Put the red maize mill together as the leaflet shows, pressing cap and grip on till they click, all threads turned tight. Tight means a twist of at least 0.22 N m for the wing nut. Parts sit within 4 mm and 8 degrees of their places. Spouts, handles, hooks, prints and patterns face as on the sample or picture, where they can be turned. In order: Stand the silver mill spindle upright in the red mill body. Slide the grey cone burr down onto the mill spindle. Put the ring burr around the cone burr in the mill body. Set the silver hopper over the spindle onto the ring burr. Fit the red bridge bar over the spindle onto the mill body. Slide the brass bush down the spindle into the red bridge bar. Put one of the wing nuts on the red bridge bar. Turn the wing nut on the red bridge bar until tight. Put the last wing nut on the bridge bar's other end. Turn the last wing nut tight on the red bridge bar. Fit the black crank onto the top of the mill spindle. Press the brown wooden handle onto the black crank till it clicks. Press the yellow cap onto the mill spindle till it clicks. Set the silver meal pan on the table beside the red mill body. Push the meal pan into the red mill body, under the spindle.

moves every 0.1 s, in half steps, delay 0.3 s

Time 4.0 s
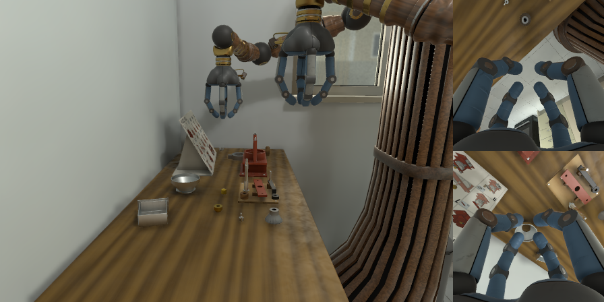C514 R497535533500600500495500400031t500474679i525500679m500525679r475500679e541472627 L551513437500600500505500600035t500528679i527500679m500473679r473500679e625484377

B504554522
B504551521
B504547519
B504542517
B503536515
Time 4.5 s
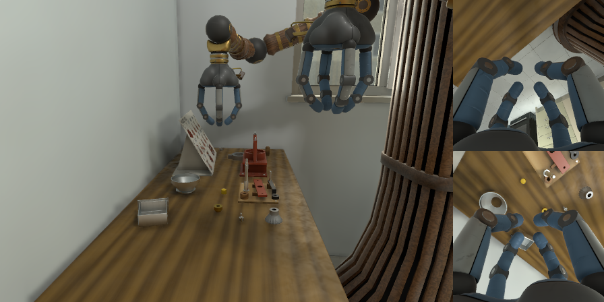C514 R494535489500600500503500400031t500474679i525500679m500525679r475500679e531472587 L556513398500600500497500600036t500528679i527500679m500473679r473500679e635484345

B502529512
B502521509
B501513505
hold
hold
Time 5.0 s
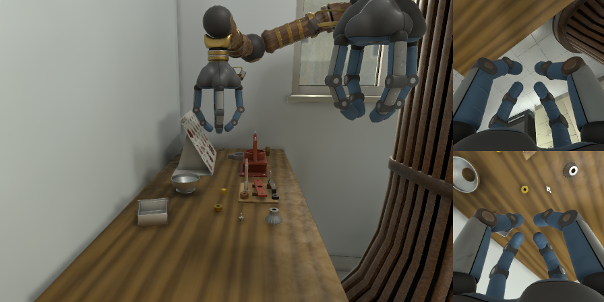C514 R494535464500600501508501400031t500474679i525500679m500525679r475500679e527472565 L561513376500600500492500600036t500528679i527500679m500473679r473500679e641484328

hold
hold
hold
hold
hold
